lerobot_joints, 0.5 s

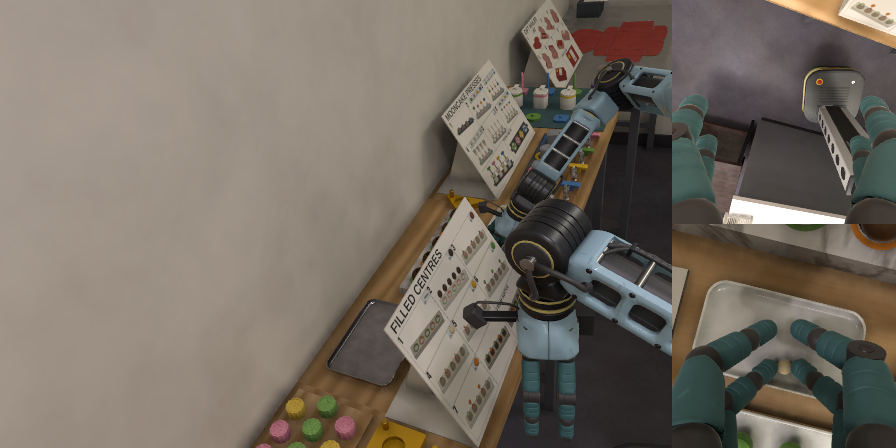R joints 70 69 -105 112 -144 46 -20, 486 -305 878, 50 -2 -87, -4 -100 0, 9, tips 19 -13 131, 19 13 131, -19 14 131, -19 -13 131. L joints 152 75 -128 106 110 -108 119, 394 380 1225, 0 0 -100, 0 -100 0, 112, tips 19 66 131, 19 -66 131, -19 -66 131, -19 66 131. Torso joints 784. Base. Camera 427 865 1823, 30 -77 -56, -95 -23 -19
{"right_j1.pos": 69.8, "right_j2.pos": 69.4, "right_j3.pos": -105.3, "right_j4.pos": 111.9, "right_j5.pos": -143.7, "right_j6.pos": 46.4, "right_j7.pos": -19.5, "right_grip.pos": 8, "right_thumb_x.pos": 18.6, "right_thumb_y.pos": -12.7, "right_thumb_z.pos": 130.6, "right_index_x.pos": 18.6, "right_index_y.pos": 12.6, "right_index_z.pos": 130.6, "right_middle_x.pos": -18.6, "right_middle_y.pos": 13.6, "right_middle_z.pos": 130.6, "right_ring_x.pos": -18.6, "right_ring_y.pos": -13.2, "right_ring_z.pos": 130.7, "left_j1.pos": 152.0, "left_j2.pos": 75.4, "left_j3.pos": -128.2, "left_j4.pos": 106.3, "left_j5.pos": 109.7, "left_j6.pos": -107.7, "left_j7.pos": 119.0, "left_grip.pos": 100, "left_thumb_x.pos": 18.6, "left_thumb_y.pos": 66.1, "left_thumb_z.pos": 131.0, "left_index_x.pos": 18.6, "left_index_y.pos": -66.1, "left_index_z.pos": 131.0, "left_middle_x.pos": -18.6, "left_middle_y.pos": -66.1, "left_middle_z.pos": 131.0, "left_ring_x.pos": -18.6, "left_ring_y.pos": 66.1, "left_ring_z.pos": 131.0, "t1.pos": 784.3, "forward.pos": 0.0, "left.pos": 0.0, "turn_left.pos": 0.0}

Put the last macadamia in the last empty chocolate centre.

{"right_j1.pos": 70.8, "right_j2.pos": 70.3, "right_j3.pos": -104.9, "right_j4.pos": 113.2, "right_j5.pos": -142.4, "right_j6.pos": 47.4, "right_j7.pos": -20.5, "right_grip.pos": 3, "right_thumb_x.pos": 18.6, "right_thumb_y.pos": -10.7, "right_thumb_z.pos": 129.6, "right_index_x.pos": 18.6, "right_index_y.pos": 8.8, "right_index_z.pos": 129.4, "right_middle_x.pos": -18.6, "right_middle_y.pos": 10.0, "right_middle_z.pos": 129.6, "right_ring_x.pos": -18.6, "right_ring_y.pos": -9.0, "right_ring_z.pos": 129.7, "left_j1.pos": 152.0, "left_j2.pos": 75.4, "left_j3.pos": -128.2, "left_j4.pos": 106.3, "left_j5.pos": 109.7, "left_j6.pos": -107.7, "left_j7.pos": 119.0, "left_grip.pos": 100, "left_thumb_x.pos": 18.6, "left_thumb_y.pos": 66.1, "left_thumb_z.pos": 131.0, "left_index_x.pos": 18.6, "left_index_y.pos": -66.1, "left_index_z.pos": 131.0, "left_middle_x.pos": -18.6, "left_middle_y.pos": -66.1, "left_middle_z.pos": 131.0, "left_ring_x.pos": -18.6, "left_ring_y.pos": 66.1, "left_ring_z.pos": 131.0, "t1.pos": 784.4, "forward.pos": 0.1, "left.pos": 0.0, "turn_left.pos": 0.0}
